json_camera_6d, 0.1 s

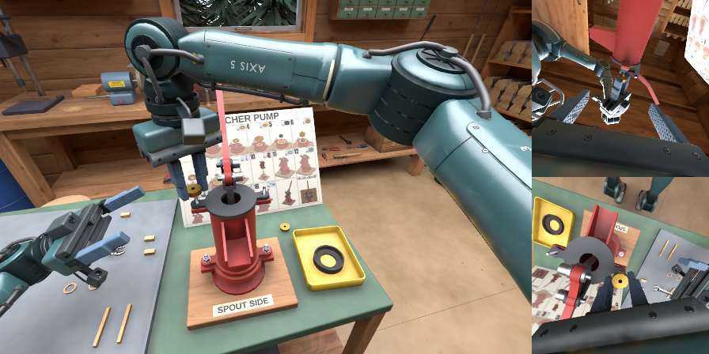R -123 18 409, 1 82 57, -72 40 -57, 26. L -231 62 409, 90 -43 -8, -19 -56 81, 104. Base. Head -11 34. Camera 508, 0 -82 -57
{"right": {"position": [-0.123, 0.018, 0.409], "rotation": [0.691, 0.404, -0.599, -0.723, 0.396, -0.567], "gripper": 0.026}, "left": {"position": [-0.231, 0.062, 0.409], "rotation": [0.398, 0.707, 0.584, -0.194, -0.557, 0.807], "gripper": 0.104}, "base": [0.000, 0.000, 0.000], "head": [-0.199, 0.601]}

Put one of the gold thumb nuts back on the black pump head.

{"right": {"position": [-0.121, 0.017, 0.411], "rotation": [0.690, 0.406, -0.599, -0.724, 0.396, -0.565], "gripper": 0.018}, "left": {"position": [-0.231, 0.062, 0.409], "rotation": [0.398, 0.708, 0.583, -0.194, -0.556, 0.808], "gripper": 0.104}, "base": [0.000, 0.000, 0.000], "head": [-0.198, 0.601]}
